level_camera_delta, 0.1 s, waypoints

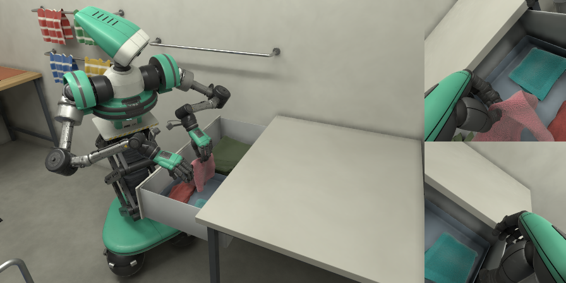R -143 738 1017, 30 95 3, 90 -27 -35, 60, tips 15 10 125, 21 84 126, 4 84 125, -12 85 121, -28 86 109. L -81 779 1201, 0 100 1, -73 -1 69, 1, tips 12 -43 123, 21 -58 126, 4 -59 126, -12 -53 122, -27 -54 109. Base. Camera 976, -2 50 87, 100 4 0

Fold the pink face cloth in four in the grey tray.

R500499501500500500501t500499500i500501500m500501501r500500500l500500500 L498509503500498500499t505484493i498514495m500508496r499500499l500500500 B500500500
